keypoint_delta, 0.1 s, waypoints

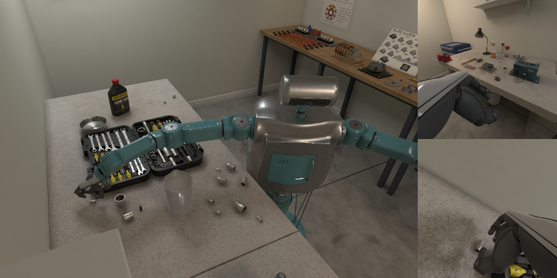R -490 933 887, -7 100 0, -100 -7 0, 21, tips 17 22 107, 17 72 108, 6 44 74. L 755 664 660, -61 79 9, 15 0 99, 17, tips 15 -24 124, 15 -70 126, 7 -43 74. Base. Camera 1807, 0 57 82, 100 -1 0

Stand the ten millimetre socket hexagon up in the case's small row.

R498516501505501500496500499t500499500i500500500m500500500 L499500499501501495503501504t500500500i500501500m500500500 B500500500
